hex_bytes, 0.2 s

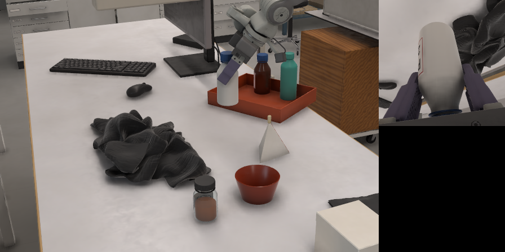R 80 453 1329, -55 82 16, -29 -1 -96, 56. Camera 674, -2 41 91, 100 5 0

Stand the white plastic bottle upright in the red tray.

88459B7E386A7F88AB706
